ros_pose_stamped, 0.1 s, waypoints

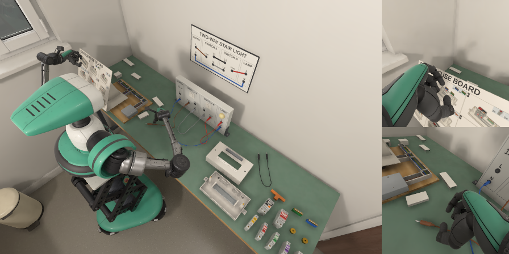R 428 30 70, -27 35 -90, 83 56 -3, 14, tips 17 27 106, 17 67 108, 6 44 74, -10 40 66, -21 39 59. L 292 525 345, 57 -25 -78, -56 -81 -16, 13, tips 17 -27 106, 17 -67 107, 7 -43 74, -10 -40 66, -22 -39 60. Base. Camera -54 -719 1146, 45 39 -80, 68 -73 2
right_pose: {position: {x: 0.4279, y: 0.0302, z: 0.0704}, orientation: {x: -0.461, y: -0.859, z: -0.093, w: 0.204}}
right_gripper: {position: 0.0137}
right_thumb: {thumb_x: 0.0172, thumb_y: 0.0270, thumb_z: 0.1063}
right_index: {index_x: 0.0175, index_y: 0.0675, index_z: 0.1075}
right_middle: {middle_x: 0.0065, middle_y: 0.0439, middle_z: 0.0739}
right_ring: {ring_x: -0.0096, ring_y: 0.0400, ring_z: 0.0658}
right_little: {little_x: -0.0214, little_y: 0.0386, little_z: 0.0592}
left_pose: {position: {x: 0.2921, y: 0.5251, z: 0.3447}, orientation: {x: 0.892, y: -0.306, z: 0.331, w: 0.026}}
left_gripper: {position: 0.0132}
left_thumb: {thumb_x: 0.0169, thumb_y: -0.0271, thumb_z: 0.1063}
left_index: {index_x: 0.0172, index_y: -0.0675, index_z: 0.1074}
left_middle: {middle_x: 0.0067, middle_y: -0.0432, middle_z: 0.0739}
left_ring: {ring_x: -0.0101, ring_y: -0.0403, ring_z: 0.0663}
left_little: {little_x: -0.0215, little_y: -0.0386, little_z: 0.0598}
base: {forward: 0.0000, left: 0.0000, turn_left: 0.000}

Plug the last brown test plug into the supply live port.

right_pose: {position: {x: 0.4205, y: 0.0303, z: 0.0435}, orientation: {x: -0.406, y: -0.886, z: -0.095, w: 0.203}}
right_gripper: {position: 0.0147}
right_thumb: {thumb_x: 0.0168, thumb_y: 0.0266, thumb_z: 0.1066}
right_index: {index_x: 0.0172, index_y: 0.0676, index_z: 0.1079}
right_middle: {middle_x: 0.0065, middle_y: 0.0440, middle_z: 0.0734}
right_ring: {ring_x: -0.0097, ring_y: 0.0400, ring_z: 0.0660}
right_little: {little_x: -0.0212, little_y: 0.0387, little_z: 0.0592}
left_pose: {position: {x: 0.2922, y: 0.5254, z: 0.3447}, orientation: {x: 0.893, y: -0.306, z: 0.331, w: 0.026}}
left_gripper: {position: 0.0141}
left_thumb: {thumb_x: 0.0169, thumb_y: -0.0269, thumb_z: 0.1058}
left_index: {index_x: 0.0174, index_y: -0.0679, index_z: 0.1071}
left_middle: {middle_x: 0.0067, middle_y: -0.0432, middle_z: 0.0740}
left_ring: {ring_x: -0.0102, ring_y: -0.0403, ring_z: 0.0656}
left_little: {little_x: -0.0213, little_y: -0.0386, little_z: 0.0598}
base: {forward: 0.0000, left: -0.0002, turn_left: 0.000}
